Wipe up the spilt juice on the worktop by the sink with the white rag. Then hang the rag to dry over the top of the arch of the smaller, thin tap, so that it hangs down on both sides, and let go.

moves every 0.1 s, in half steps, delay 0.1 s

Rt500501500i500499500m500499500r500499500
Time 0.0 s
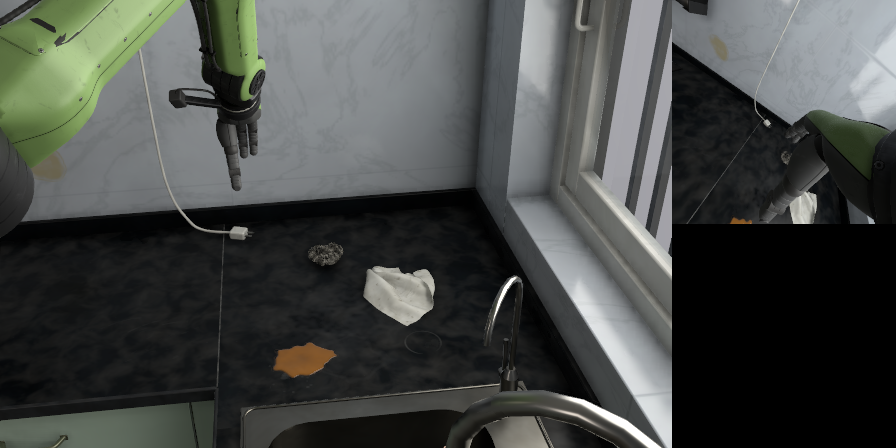C530 R455629521500600500489500599096t515488623i521606624m504606625r487607622e463527448

R512496494504498498500t500509501i500491501m500491500r500491500
R531492483508494496500t500511501i500487501m500488500r500488500
R550490471515490494500t500515501i500486501m500488500r500488500
R567490463522488492500t500513500i500488500m500488500r500488500
R573490461526490490500t500513500i500488500m500488500r500488500
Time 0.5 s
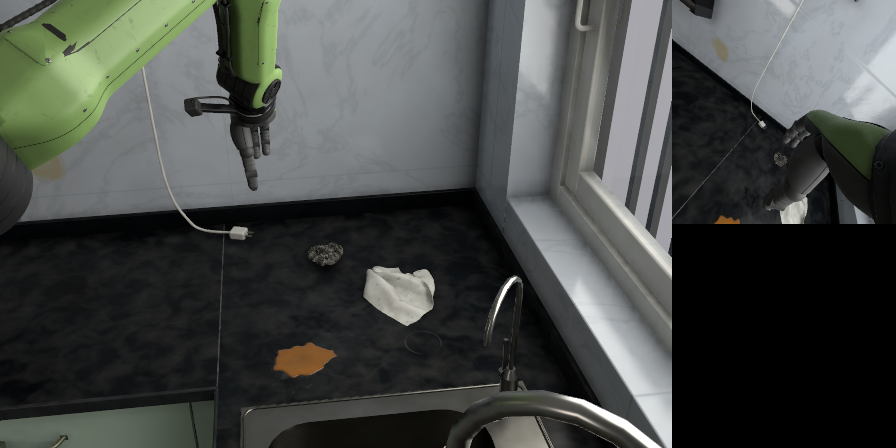C530 R465627516505599511482490598072t515504624i521589626m504592625r488592622e478529438

R575492462529490489500t500506500i500490500m500488500r500488500
R572494470530494488500t500506500i500495500m500495500r500495500
R567498476531496486500t500504500i500497500m500495500r500496500
R562502482531500483500t500509500i500496500m500499500
R557506489529504482500t500502500i500499500m500498500
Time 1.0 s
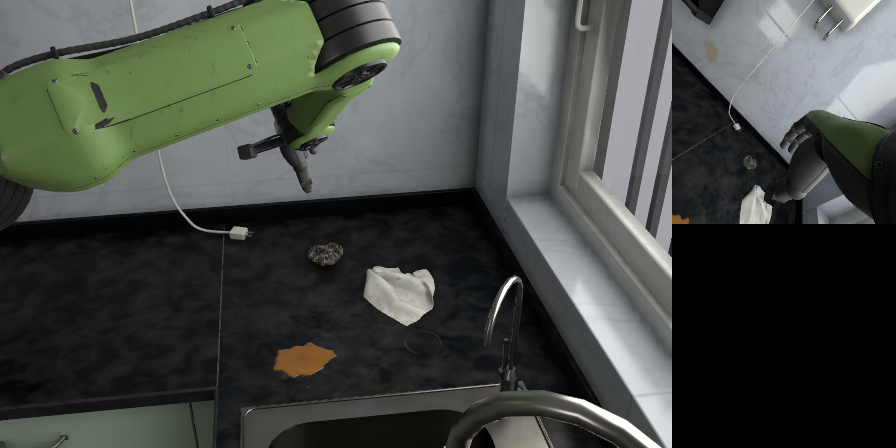C530 R485626509515591539475465590051t515514624i521579626m504580625r488581622e501551409

R554510496529508479500t500507499i500496499m500497499
R549514505527510478500t500498500i500501500m500499500
R546518513523514477500
R541520522518516476500
R539524531512518474500i500501500
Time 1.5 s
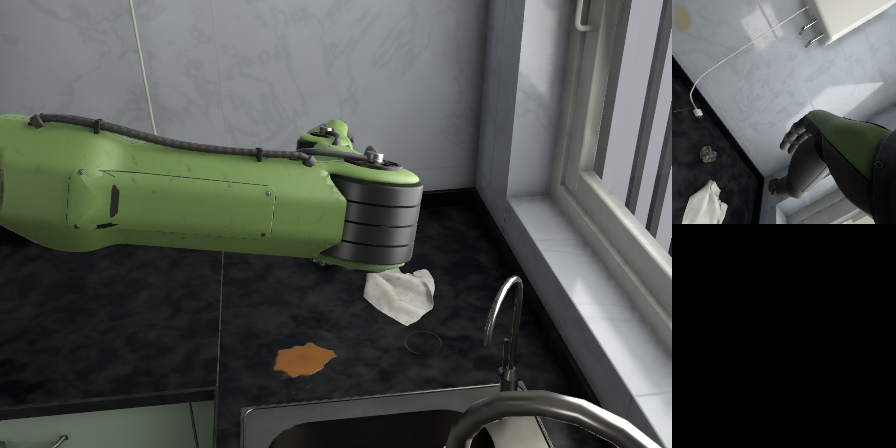C530 R500629512537575555476450583049t515515624i521579626m504579625r488580622e502589394

R536526538505520474500
R534526547498520473500
R534524554492520474500
R533524559484518475500
R533524561476516476500
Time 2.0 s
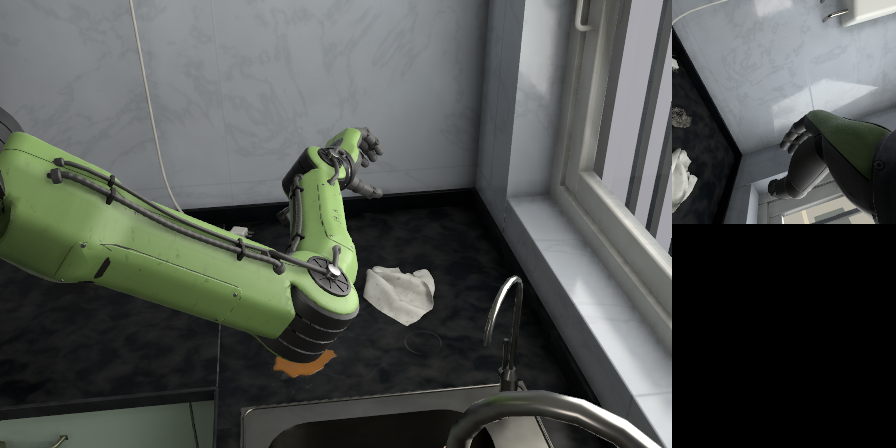C530 R511636524563564543481459589049t515515624i521579625m504579625r488580622e484616408

R532524563472514478500
R532520560466510481500
R528516549467506487500
R521512534472502491500
R515508519481500495500
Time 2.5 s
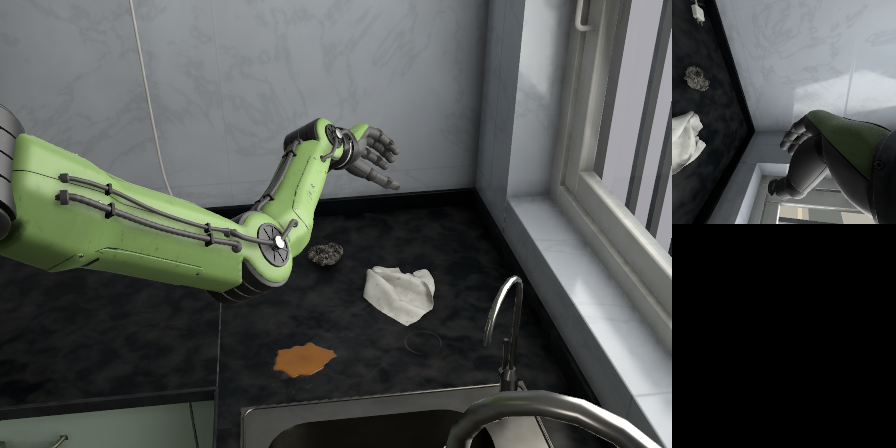C530 R518642538575563519484489598049t515515624i521579625m504579625r488580622e467613434

R508502506491500498500
R503498500498500499500
hold
hold
hold
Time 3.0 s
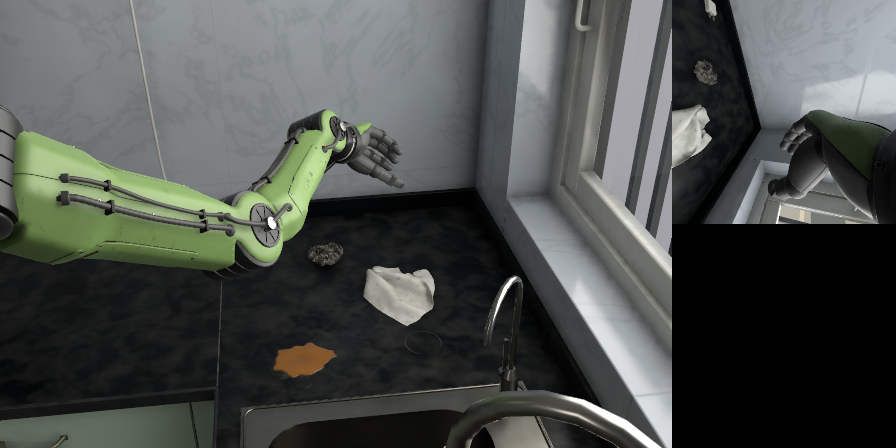C530 R519642538576563517484493598049t515515624i521579625m504579625r488580622e466612437

hold
R498506499
R498516499e501516498
R500526500e501530498
R500534500e500538500
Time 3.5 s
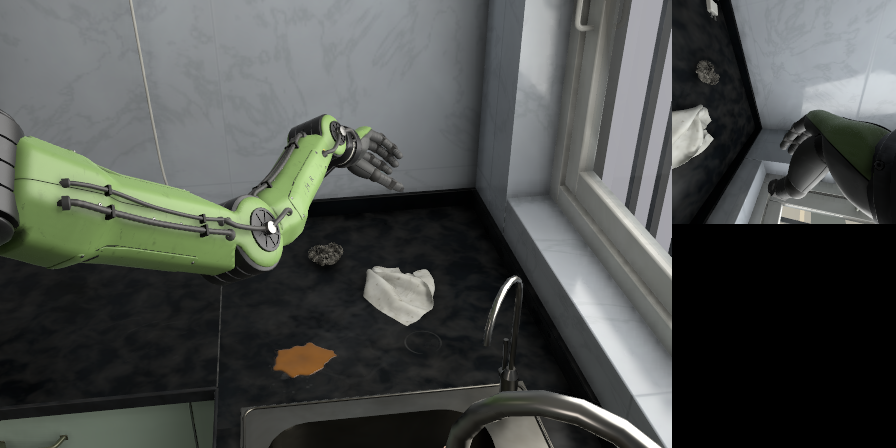C530 R519646538576563517484493598049t515515624i521579625m504579625r488580622e466615437

R500540500e500540500
R500550500e497542500
R500552500e499544502
R499548502e499544502
R499546502e500544500
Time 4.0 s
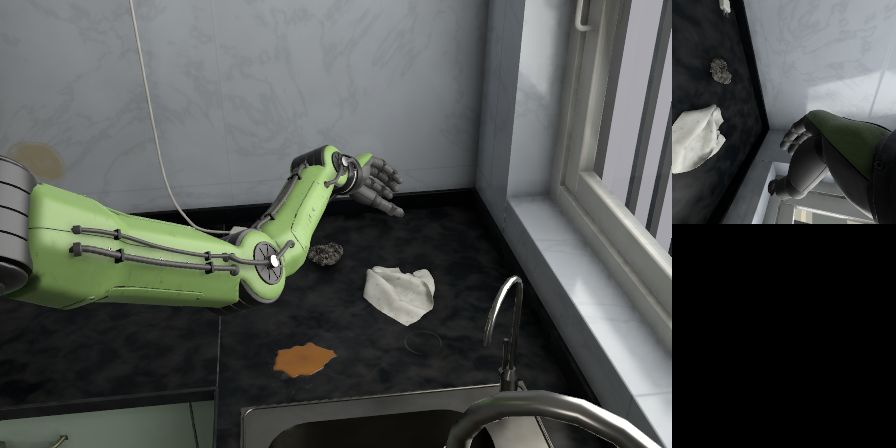C530 R519660538575563517483493598049t515515624i521579625m504579625r488580622e466627437

R498544499e500544500
R498542499e501544498
R500542500e500542500
R500542500e500542500
R500542500e500542500
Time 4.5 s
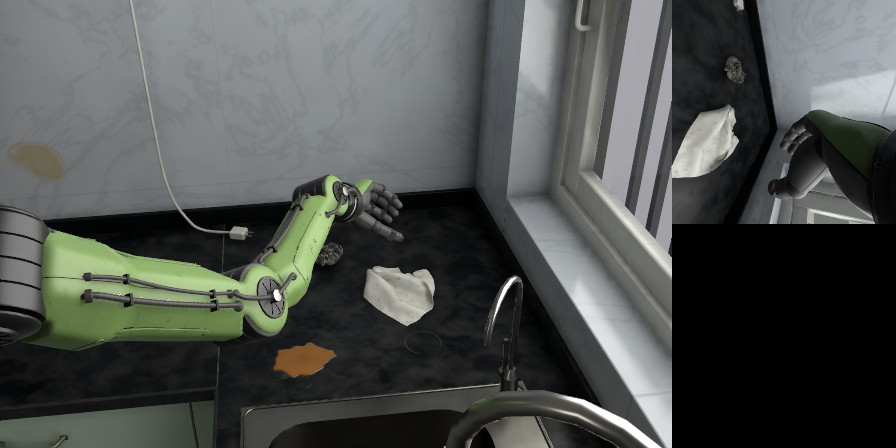C530 R519671538575563517483493598049t515515624i521579625m504579625r488580622e466639437

R500542500e500542500
R500546500e500544500
R497544500e500544500
R497544500e500544500
R500544500e500544500
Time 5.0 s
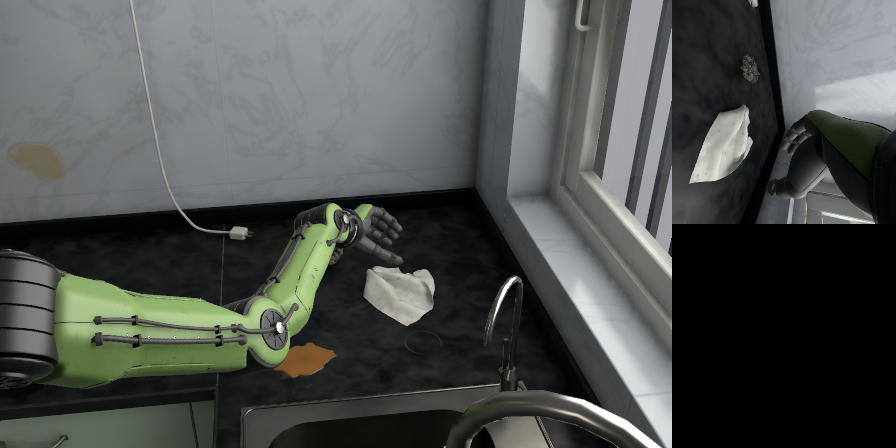C530 R519684538575563517483493598049t515515624i521579625m504579625r488580622e466652437

R500544500e500544500
R500544500e500544500
R498544499e500544500
R498538499e500542500
R499530502e502540501
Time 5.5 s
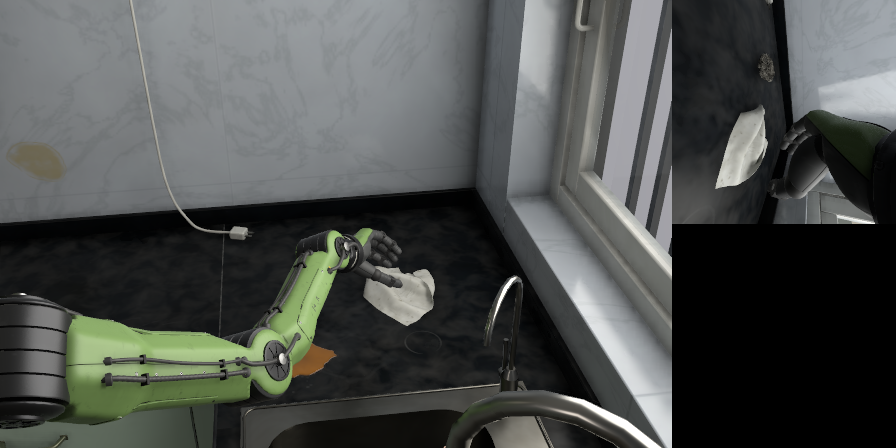C530 R519696538575563517483493598049t515515624i521579625m504579625r488580622e466664437

R499520502e502528501
R500510500
hold
hold
hold
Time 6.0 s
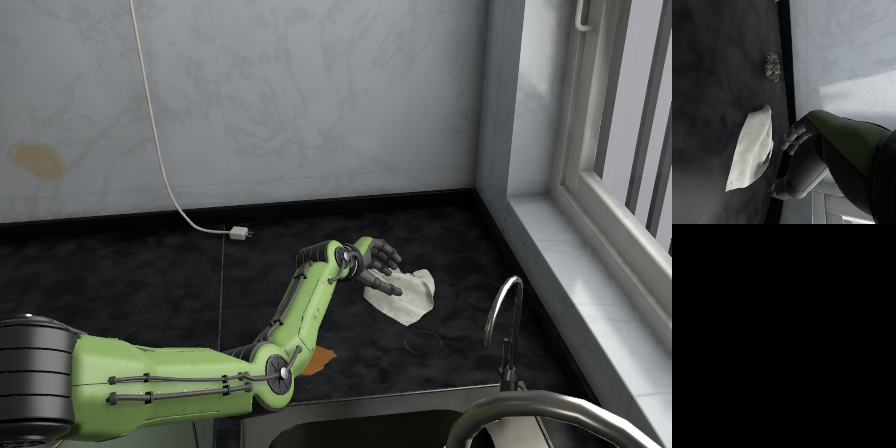C530 R519698538576563517484493598049t515515624i521579625m504579625r488580622e466667437

hold
R509520502
R519542505503498500500
R521554506
R519558505502498501500
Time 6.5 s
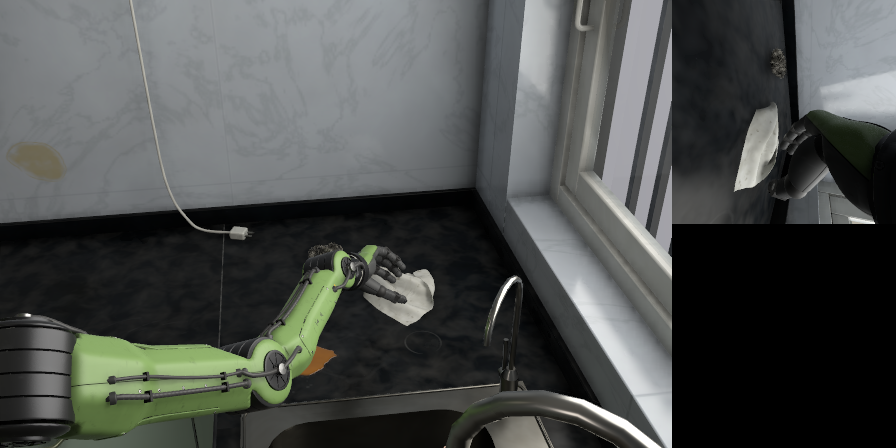C530 R522706539575563519483492598049t515515624i521579625m504579625r488580622e465666439

R512550504502498501500
R504538501501496498500
R500526500
R498518499
hold
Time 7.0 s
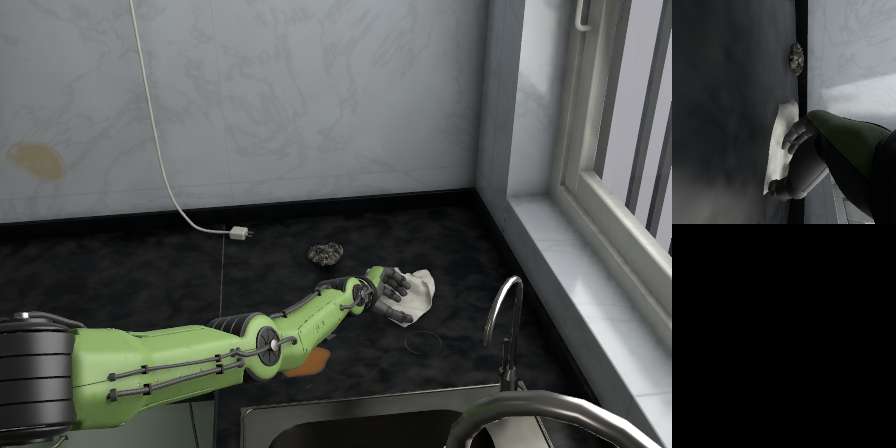C530 R524715540575563521480491598050t513515624i521579625m504579625r488580622e462660446

R498508499
hold
R498506499t503499500
hold
Rt504499500
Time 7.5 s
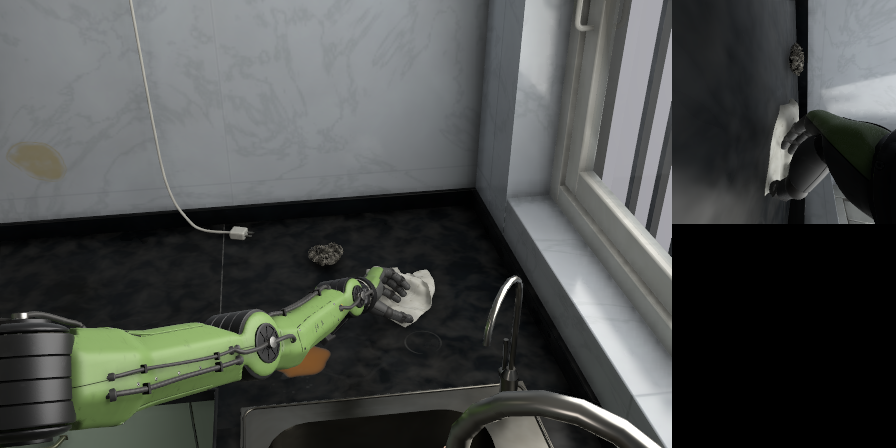C530 R524715540575563521480491598050t513514624i521579625m504579625r488580622e462660446

Rt503504500i501496500m500496500r500496500
R498506499500502503500t502505500i500495500m500495500r500495500
R498506499502502504500m500495500r500495500
Rt502505500i500495500m500495500r500495500
R501506498502500501500i501495500m500495500r500495500
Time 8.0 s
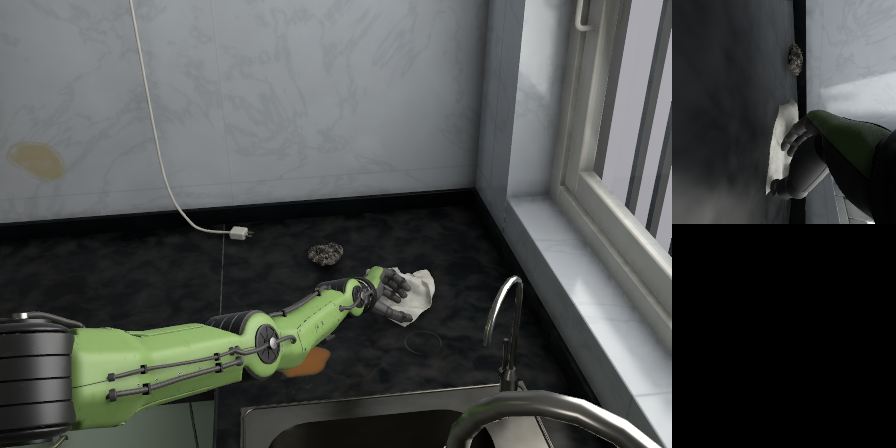C530 R524715540574563521481490598042t512517624i520576626m504574625r488575622e462660445

R501508498503500502500t503504500i501495500m500495500r500495500
R500508497503500502500t503504500i501494500m500495500r500495500
R500508497503500502500i500494500m500495500r500495500
R501508498503500502500t503505501i500494500m500495500r500495500
R501508498503500502500i500493500m500495500r500495500
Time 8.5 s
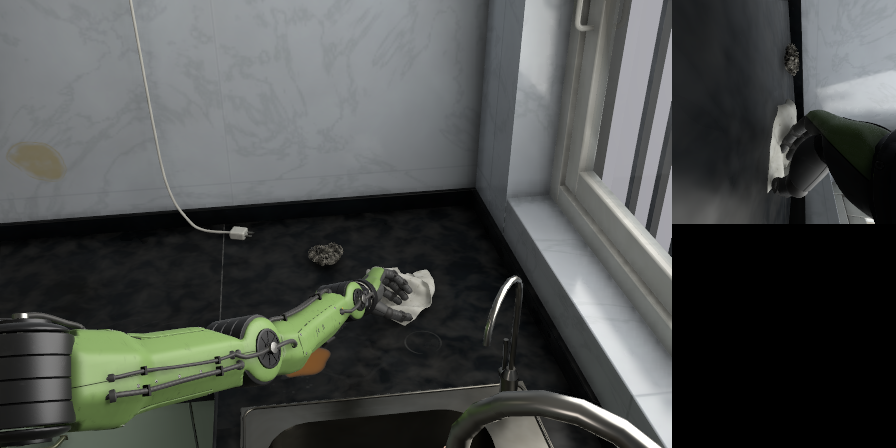C530 R524715540574563524481486597033t512520624i521570626m504566625r488567622e463662444

R500508497503500502500t503505500i500493499m500495500r500495500
R500510497503500502500t504508500i500492500m500495500r500495500
R501510498503500502500i500493500m500495500r500495500
Rt504507500i500493500m500495500r500495500
R500510497500500503500t503507500i500491499m500495500r500495500
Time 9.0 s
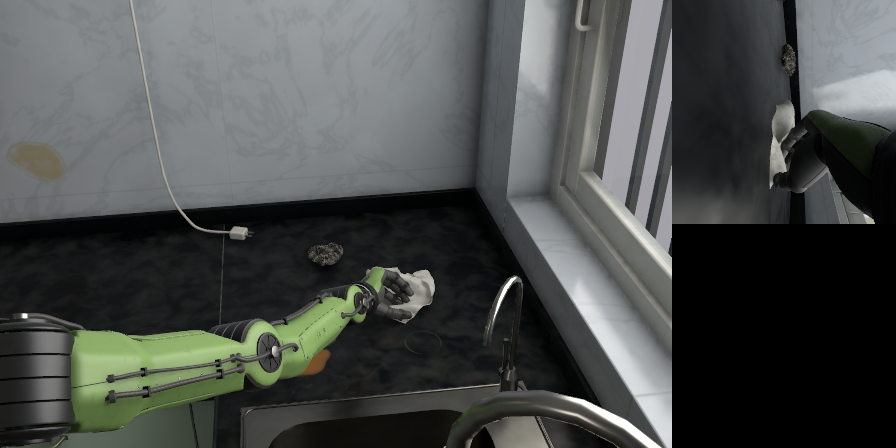C530 R524715540573563526481482596018t512527625i520563627m504558626r488559622e463662443

R500510497502500504500t503507500i501490499m500495500r500494500
R501510496503500502500t503507500i501490499m500494500r500494500
R501512496t502506500i500489498m500494500r500494500
R501512496500502503500t501506500i500488497m500494500r500494500
R501512496502502504500t501506500i500488497m500495500r500495500
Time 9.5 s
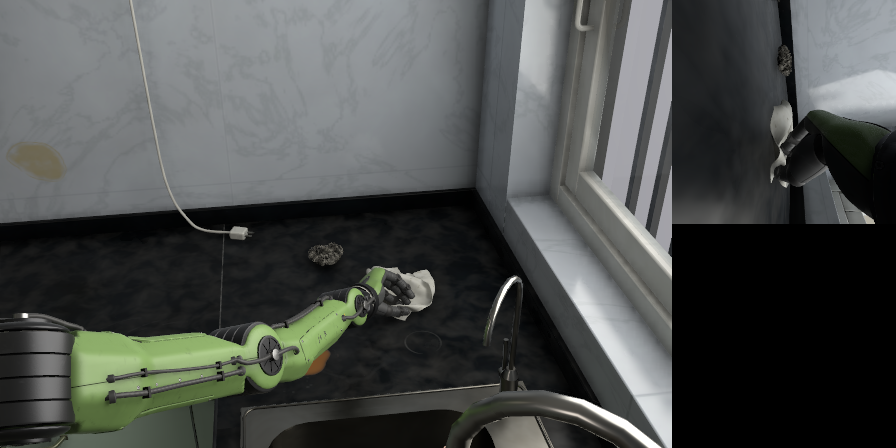C530 R524715540572563529481478596002t514536625i521556627m504550626r487550622e463663443

Rt501506499
R501514493500500503500t500506500
R499514494500500503500t500507500m500498499
R499514494500500503500t500506500i499495499
R499514494500500503500t501512495i499489496m500494497
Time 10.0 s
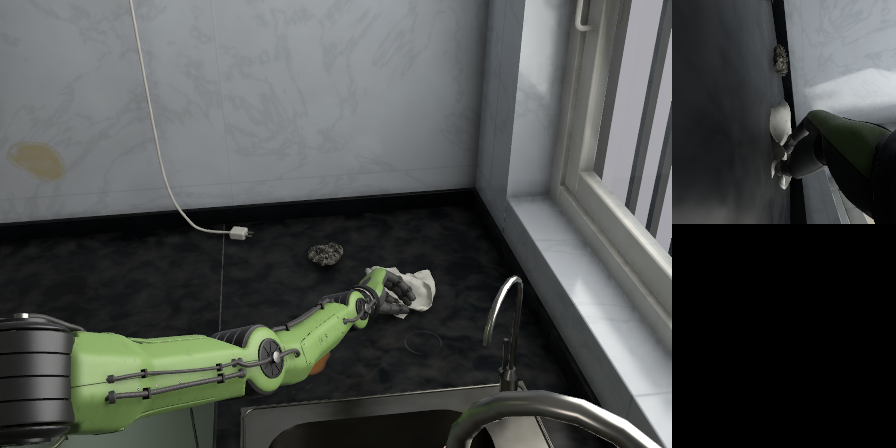C530 R524715540571563531482474595000t514540626i522553626m504550627r488547622e464664442

R501514496500500503500t503523491i498483493m501491495
R501512496t504529487i498480491m502489494
R501512496499500502500
R501512496
Rm498489494
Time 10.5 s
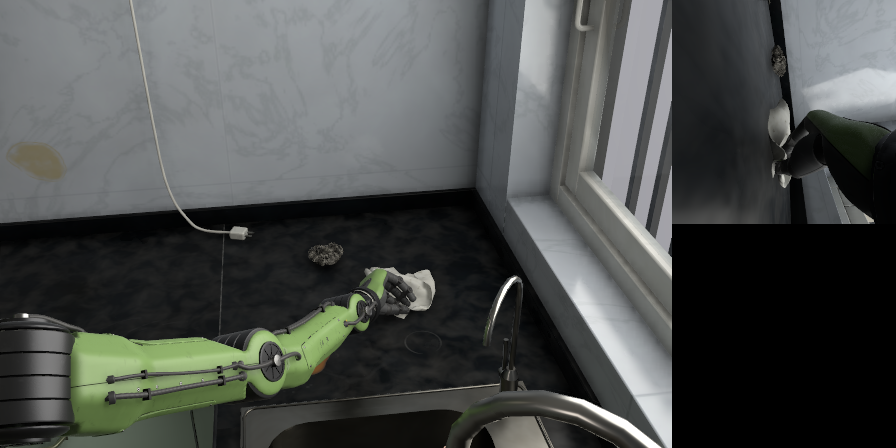C530 R524715540571563533482472594000t515540625i521552626m508551627r488547622e464665441

hold
hold
hold
hold
R500510497
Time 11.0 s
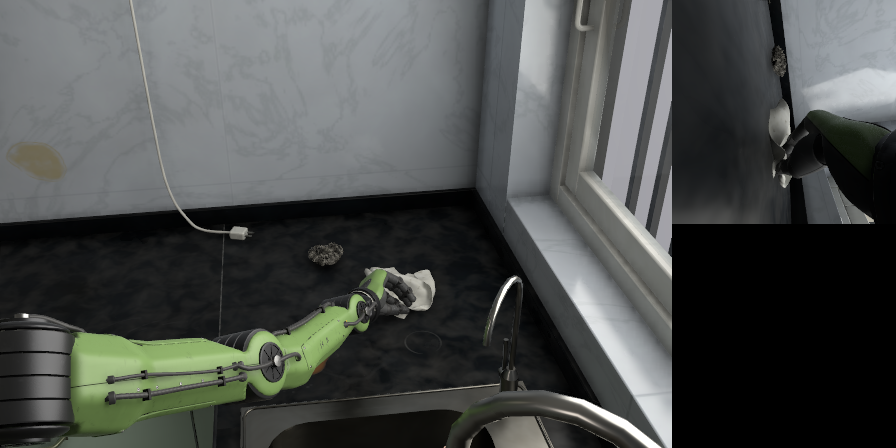C530 R524715540571563533482472594000t514541625i521552626m503549627r488547622e464665441

R500498497e500490500
R500482497e499472502
R501468498i498481492e499462502
R498464499t503521492i499485494m502493496e499466502
R498478499t502515495i499488496m502494497e500480500
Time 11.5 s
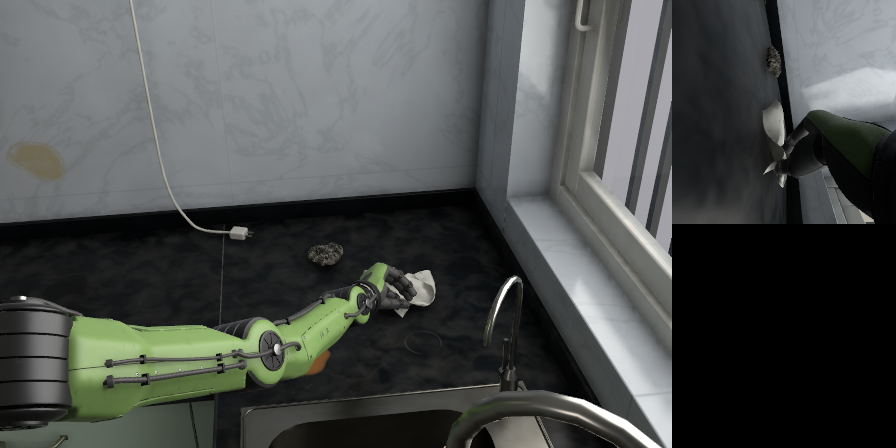C530 R524709539571563532482473594000t514541625i523551626m503549627r488547622e464658441

Re500494500
Ri497489496
hold
hold
R500498500
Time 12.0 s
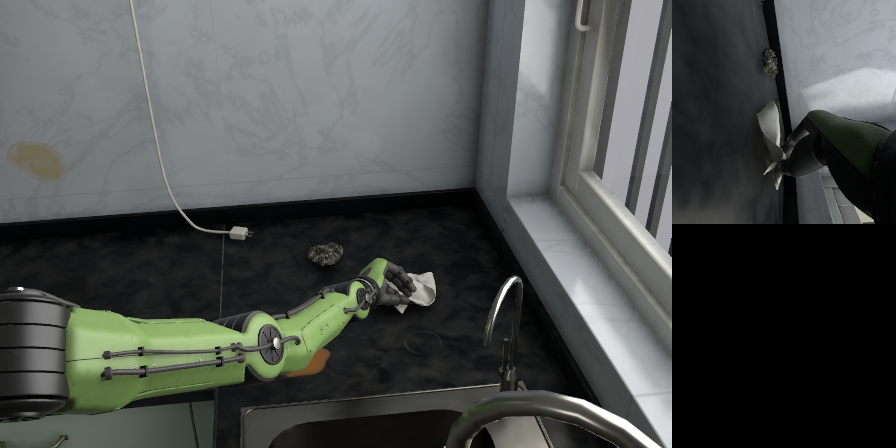C530 R524709539570563532482473595000t514540625i522551626m504549627r488547622e464658441

hold
hold
R495502494499500502500
R488506483496500502500t502515495i498490496m500495497
R481512470494498501500
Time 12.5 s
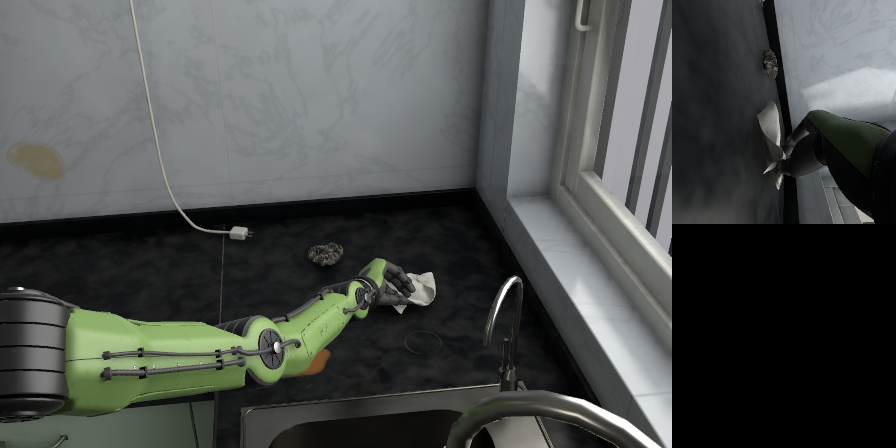C530 R522710537570565531482475595000t514540625i522552626m504549627r488547622e465661437

R473514464493496499500t502514496
R462516458492496501500
R453514453493496502500
R445510447495494504500
R439506445495492504500t502515495i499487496m501494497
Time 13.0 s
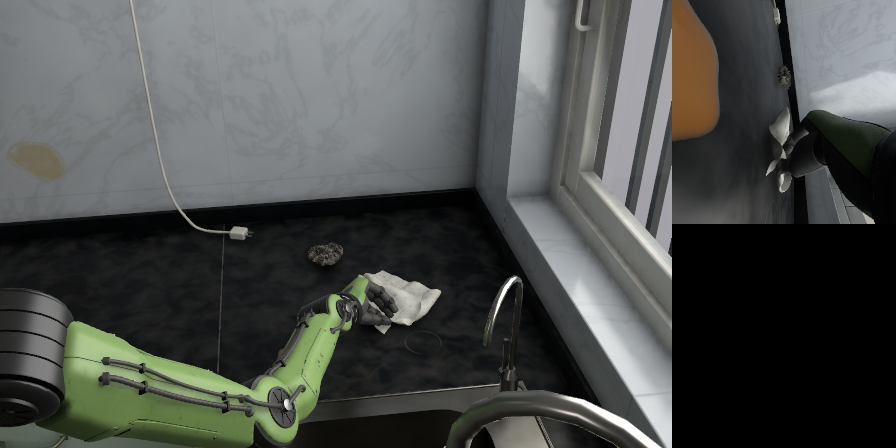C530 R511713526568567529478480596000t514541626i521553626m504549627r488547622e470672418

R433504446498490503500t502517494i499486495m501493496
R432500447498488503500t503519493i498485494m501492496
R437500451499488502500t502522492i497485494
R446500458500488503500t502524490i497484493m500491495
R455500467500490503500t503525490i498483493
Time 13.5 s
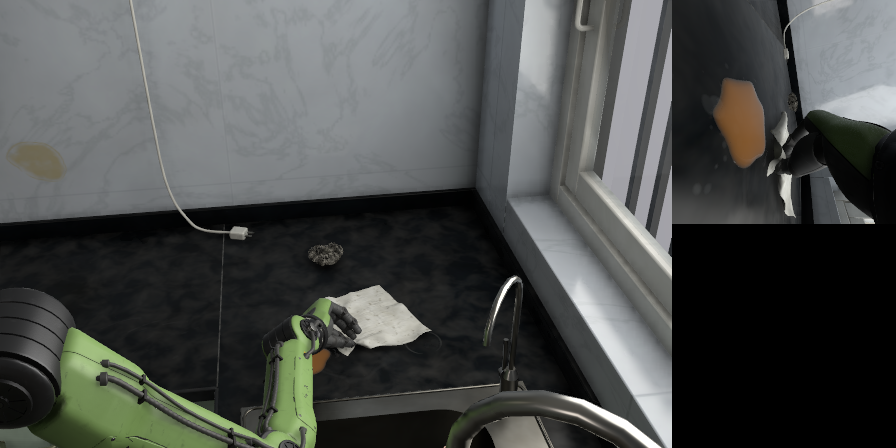C530 R494714512563570535469481593000t514541626i520552626m504549627r488547622e474675400

R461500472500492503500t503523491i499484493
R464500475499492502500t503517494i500487495m501494497
R467500474500490500500t502513495i498490496m502495497
R467502477500490500500t502513496
R467502477500492500500
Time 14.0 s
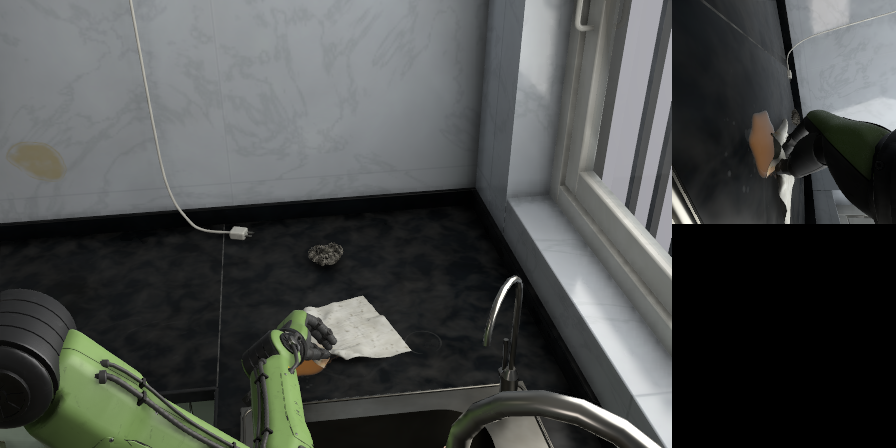C530 R484713505559570540461481590000t514540625i521552626m504549626r488547622e476675392

R464500477499492502500
R463500479499492502500
R463500482500492500500
R462500483500492500500
R461500488500492500500
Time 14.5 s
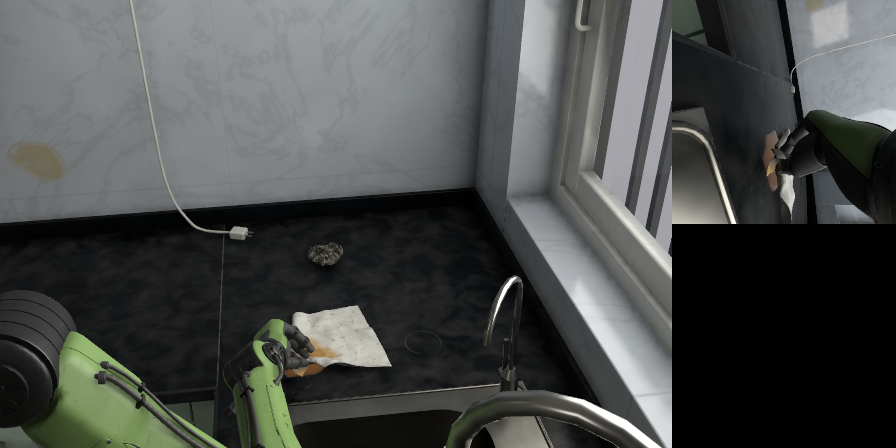C530 R474713500555571544454481587000t514541626i521552626m504550627r488547622e475677387

R461500488500494500500
R460500489500494500500
R459500491500494500500
R459500494500494500500
R461502495500494500500
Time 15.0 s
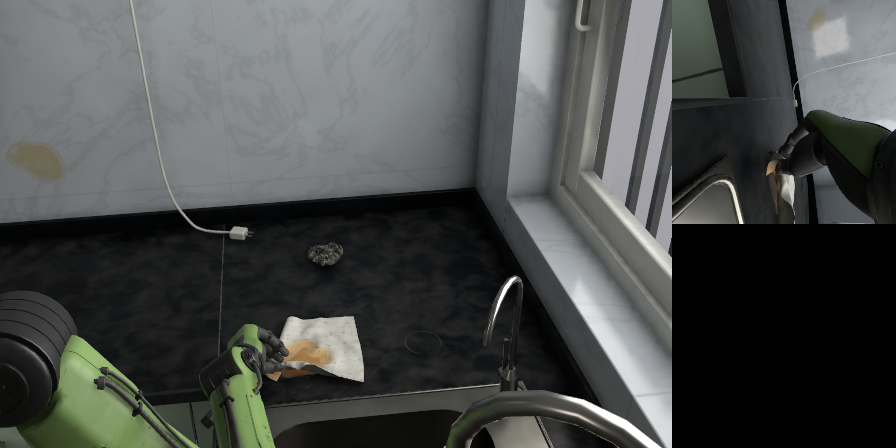C530 R464713498552571548449481584000t514541626i521552626m504550627r488547622e470681385

R460504497500494500500
R458504498502494501500
R459502501
R459500501500496500500
R459498501500496500500
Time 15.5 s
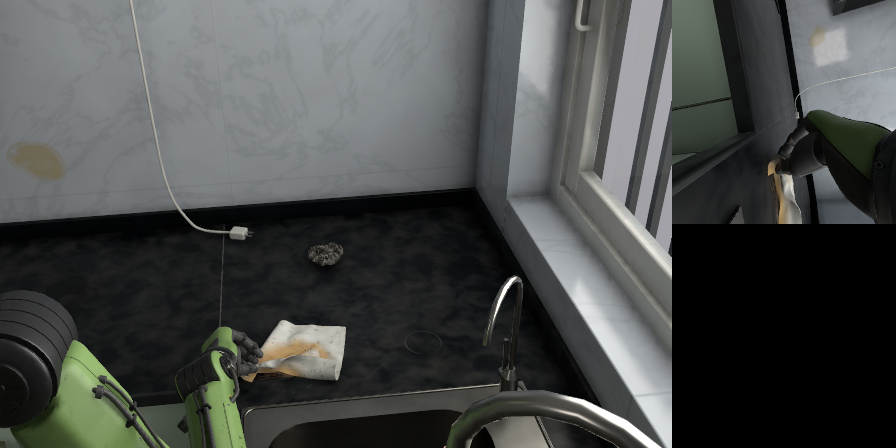C530 R452714498550571550445481581000t514541626i521552626m504550627r488547622e461686384

R460494502500496500500
R465486503
R468476505498498499500
R474468505
R479462504498500499500
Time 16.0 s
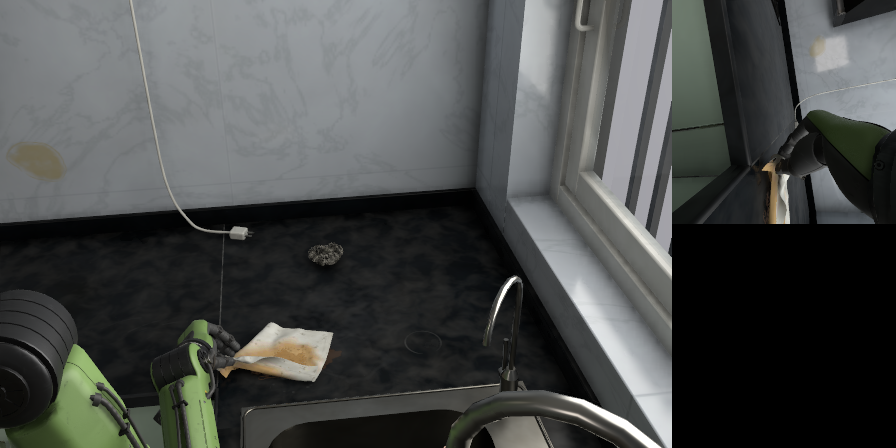C530 R443709500549571551443482580000t514541626i521552626m504550627r488547622e453690387

R485456503498502499500
R489450504498502499500
R495442504497504498500
R500438503495506496500
R506430505495508496500
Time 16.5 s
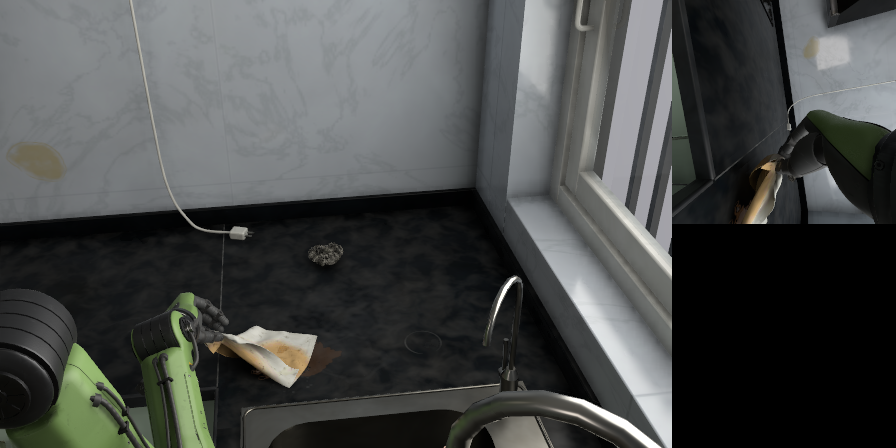C530 R441694500552571547445485582000t514541626i521552626m504550627r488547622e451690394

R512424504497512498500
R519420505495514496500
R525416507494514495500
R531410509495516494500
R535404510496516492500
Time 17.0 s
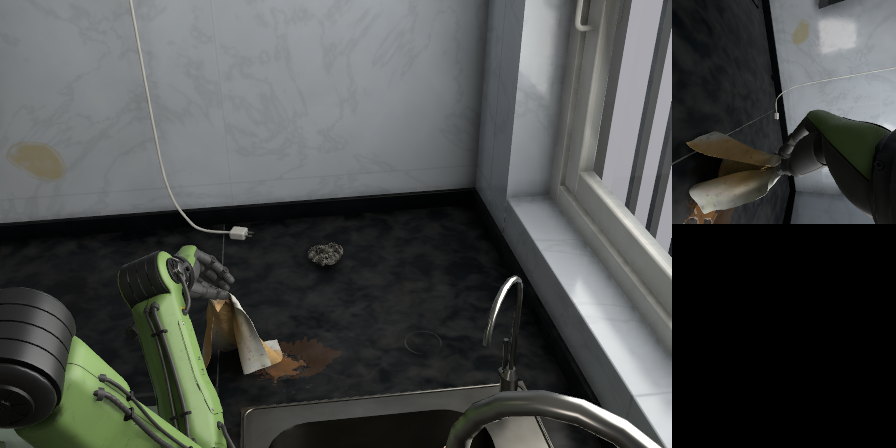C530 R447672502560571537456491589000t514541626i521553626m504550627r488547622e453685412

R537400508496514492500
R536402505496514492500
R534414501498512493500
R528428499496510495500
R517456498498506496500
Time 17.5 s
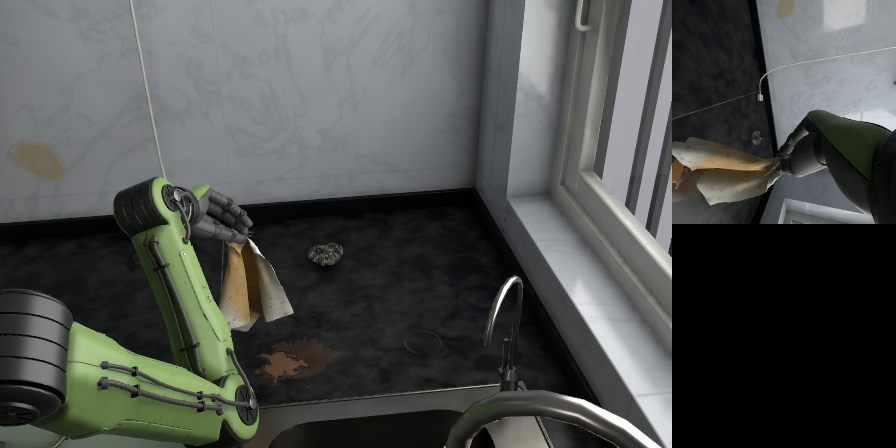C530 R457646502569567527467496594000t514541626i521553626m504550627r488547622e455672432

R507484498
hold
hold
hold
hold
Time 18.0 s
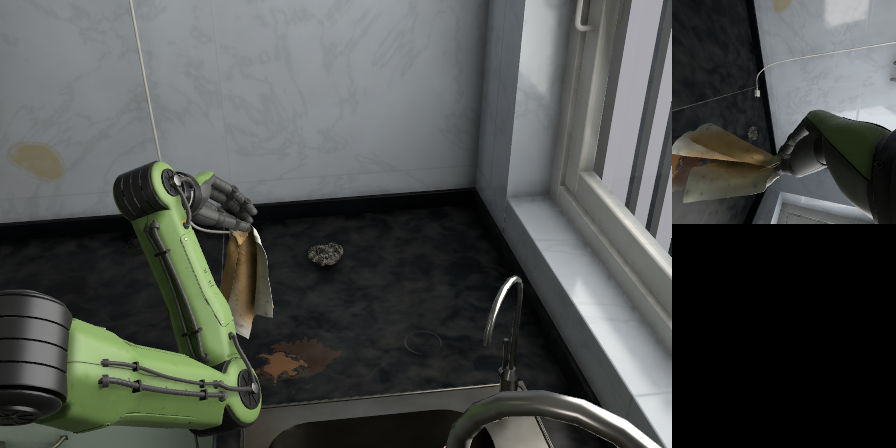C530 R457645502569567527467496594000t514541626i521553626m504550627r488547622e456671433

hold
hold
hold
hold
hold
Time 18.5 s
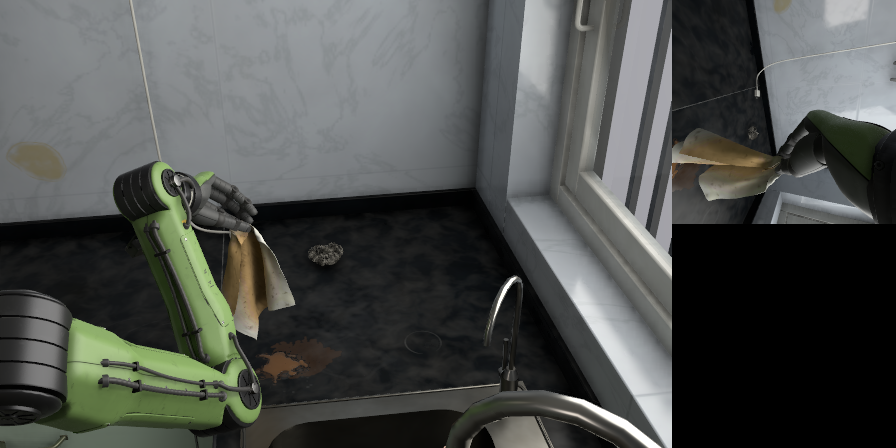C530 R457645502569567527467496594000t514541626i521553626m504550627r488547622e456671433

hold
hold
hold
hold
R494522501500498503500
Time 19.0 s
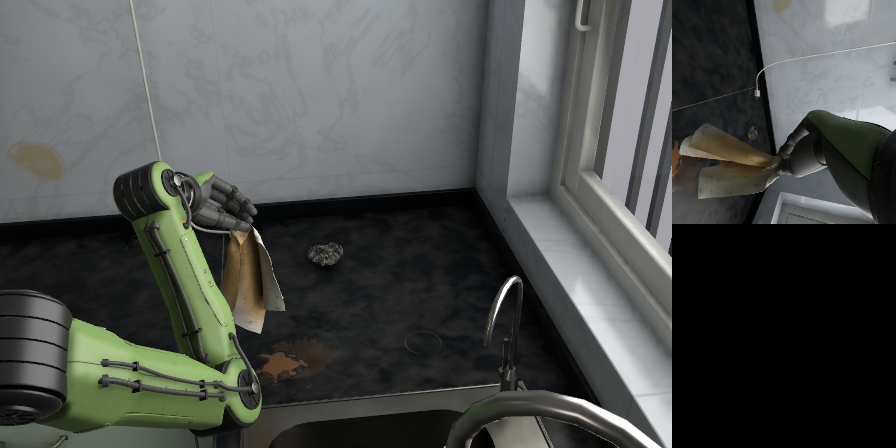C530 R457645502569567527467496594000t514541626i521553626m504550627r488547622e456671433

R490550503502496504500
R488578503504496505500
R487596500504494508500
R494608498504494508500
R504608498505494509500
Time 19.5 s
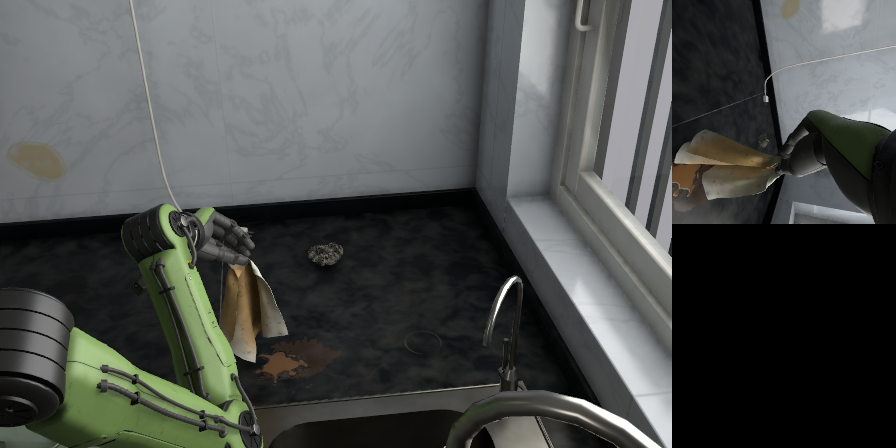C530 R455670503564570532463491593000t514541626i521553626m504550627r488547622e458680416

R516602499507496508500
R527594501506496505500t502514495i499488496m500494497
R535586504505496504500t502513496
R539576505506496502500i499489496
R540566503
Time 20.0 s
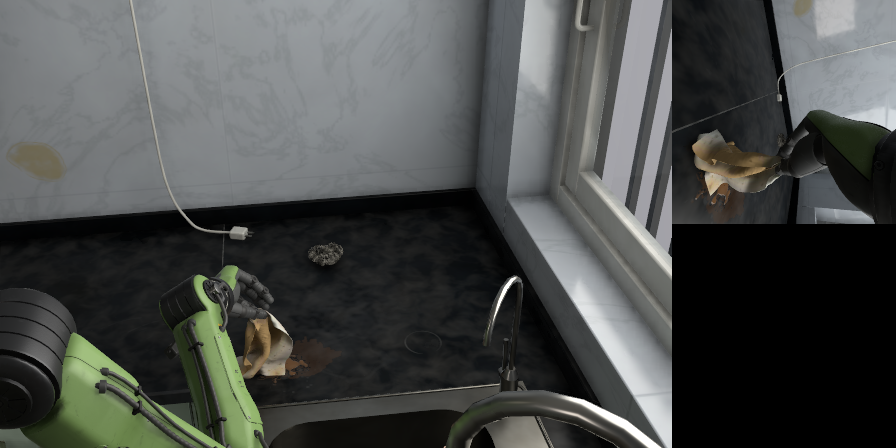C530 R464694504560571538460485591000t514540626i521552626m503549627r488547622e467681398

R540560503503498502500
R539554505503498502500
R538550504503498502500
R538544504
R538538504502500501500
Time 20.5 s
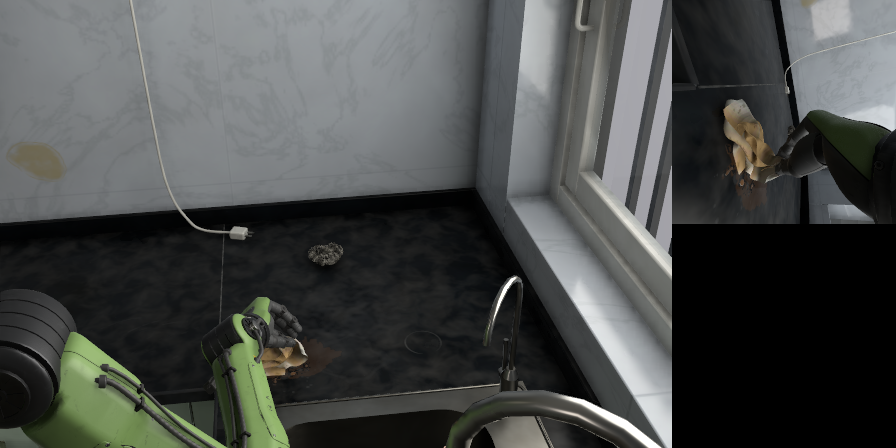C530 R474707505558571540460482590000t514540626i521552626m503549627r488547622e473678393

R538532504
R539528505502502501500
R544522506502504501500
R545516507501504498500
R545510507501506498500
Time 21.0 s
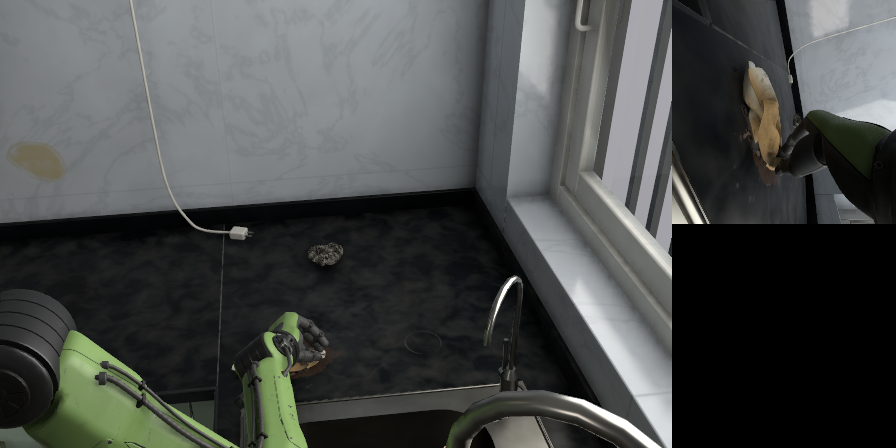C530 R485714506559571540462481590000t514540626i521552626m503549627r488547622e475676393

R548506507500508500500
R549502505500508500500t502516495i499488496m501494497
R549498505500508497500t503518494i499487495m501493497
R548488507500510497500t503520493i499486495
R542476508498514499500t502514495i499490496m501495497
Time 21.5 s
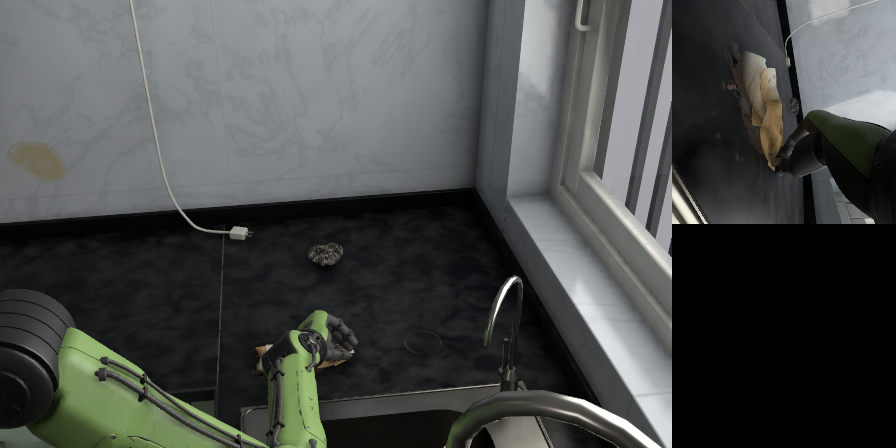C530 R499713507563570535470481593000t514540626i522551626m503549627r488547622e479672395

R534464506498516499500
R526458502497516498500
R520448500497518498500
R516440499497520498500t502514496
R510434500497522498500
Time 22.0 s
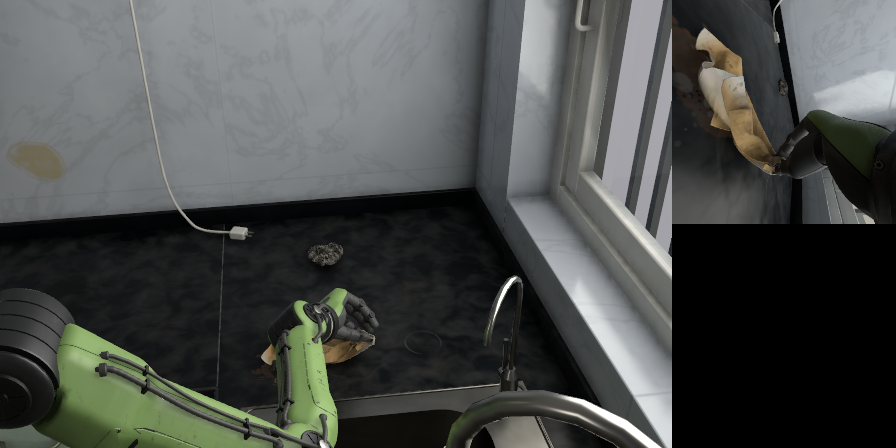C530 R505701507568570523484483597000t514540625i522552626m504549626r488547622e483667400

R506426499497522498500
R498420499495524496500
R493412499494524498500
R483406499493522499500t502514495i498489496m501494497
R475400496492518501500t502513496
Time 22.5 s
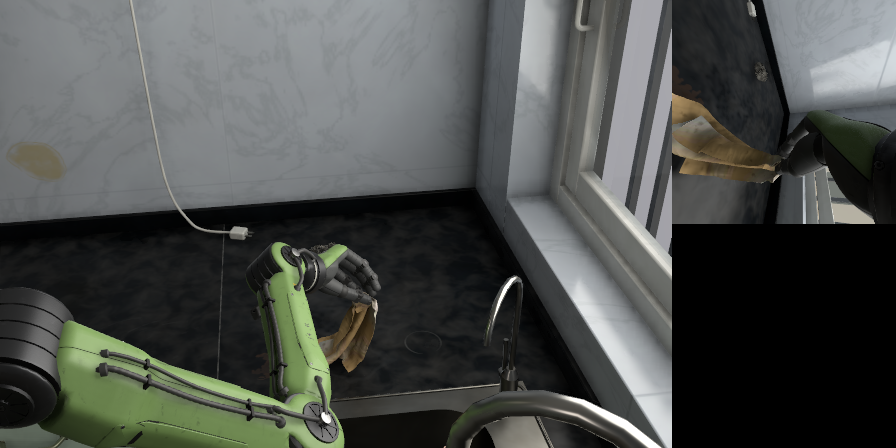C530 R504679507572570505505488599000t514541626i522552626m504549627r488547622e482664410

R469396494491512498500t502514495
R466392491491506498500t502517494i498488495
R463392489492500497500t502515495i499489496
R463398486494496495500t502517495i499488496
R469414484495494496500t502515495i499489496
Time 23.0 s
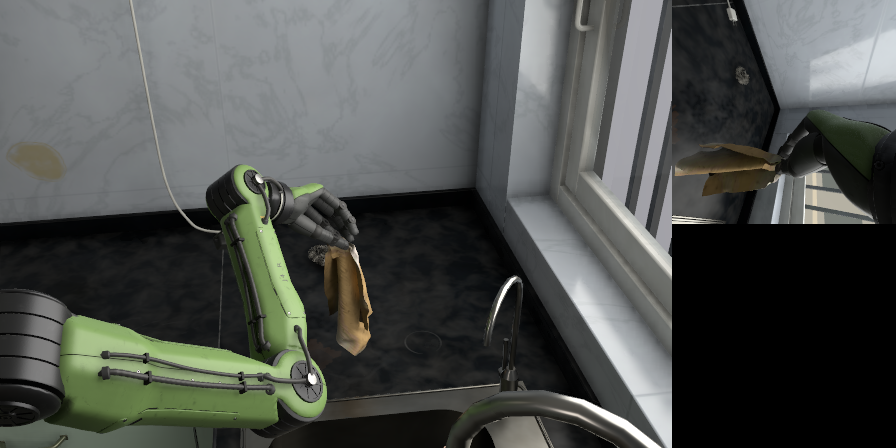C530 R494650504573568497509495599000t514540626i522551626m504549627r488547622e477660426

R477434487495494496500t501514495i498490496
R489464491
hold
R503500500
Rt502515496
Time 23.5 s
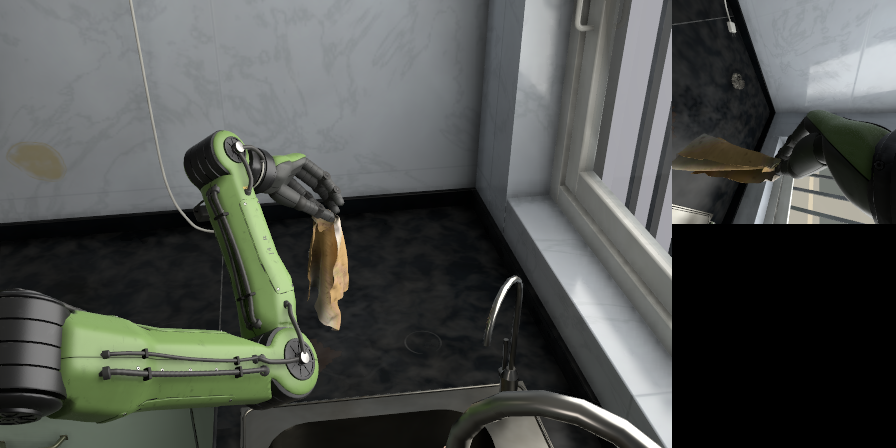C530 R491641502574567498506497600000t514539626i522550625m504548626r488547622e475657431

hold
hold
hold
hold
hold
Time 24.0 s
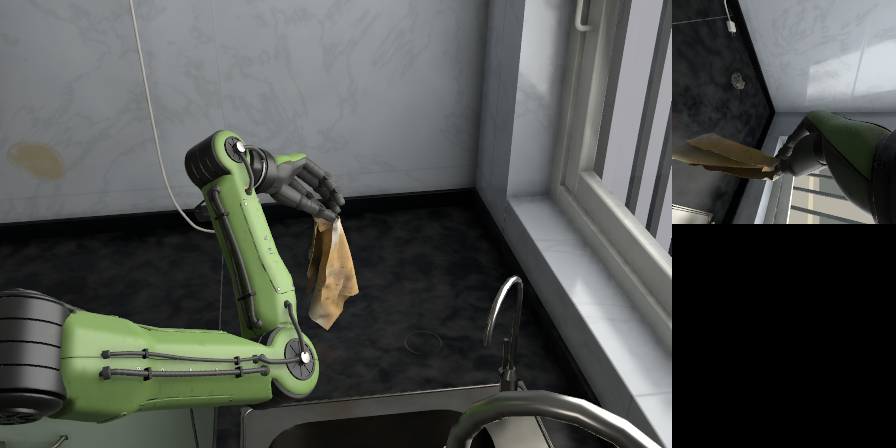C530 R491641502574567498506497600000t514539626i522550625m504549627r488547622e475657431

hold
hold
hold
hold
hold
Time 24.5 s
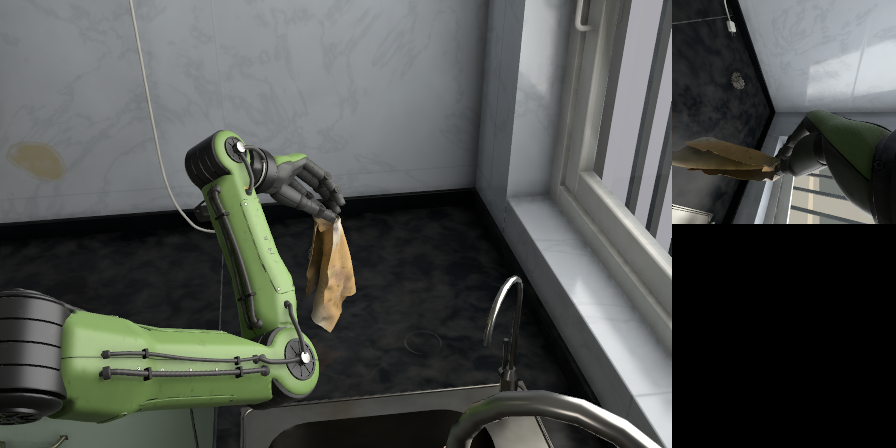C530 R491641502574567498506497600000t514539626i522550625m504549627r488547622e475657431

hold
hold
hold
hold
hold
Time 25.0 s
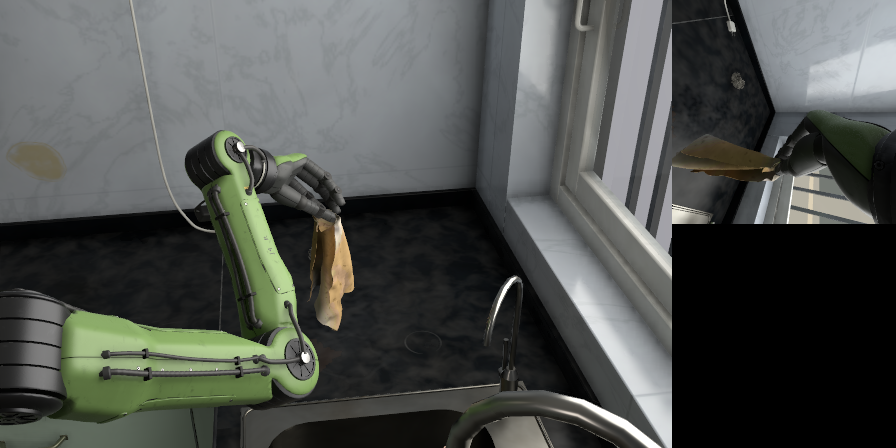C530 R491641502574567498506497600000t514539626i522550625m504549627r488547622e475657431

hold
hold
hold
hold
hold
